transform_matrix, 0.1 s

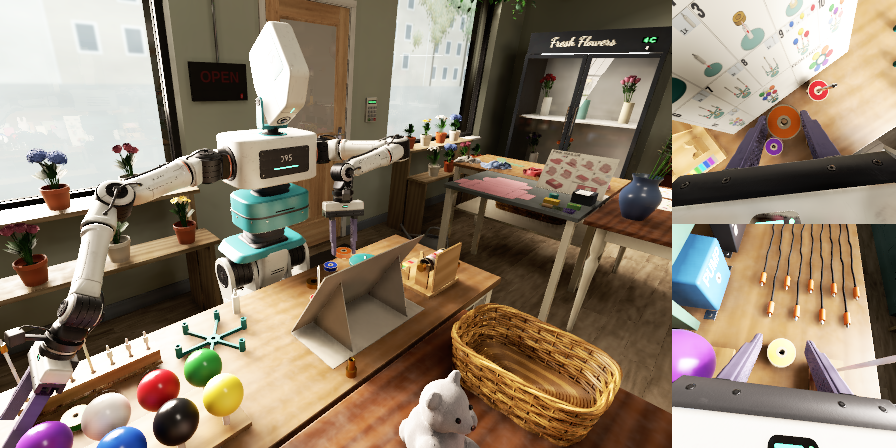R 379 -824 64, -1 -61 -79, -100 0 1, 71. L 396 54 187, 19 -11 -98, -45 -89 1, 55. Base. Camera 1174 -702 733, -68 63 -38, 67 74 3
right matrix: 0.001 -1.000 -0.006 0.379 -0.793 0.003 -0.609 -0.824 0.609 0.006 -0.793 0.064; gripper: 0.071
left matrix: 0.870 -0.454 0.192 0.396 -0.442 -0.891 -0.105 0.054 0.219 0.007 -0.976 0.187; gripper: 0.055
base: 0.000 0.000 0.000

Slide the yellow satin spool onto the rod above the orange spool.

right matrix: 0.000 -1.000 -0.006 0.380 -0.793 0.004 -0.609 -0.825 0.609 0.005 -0.793 0.064
left matrix: 0.883 -0.423 0.204 0.398 -0.411 -0.906 -0.098 0.010 0.227 0.003 -0.974 0.196; gripper: 0.047
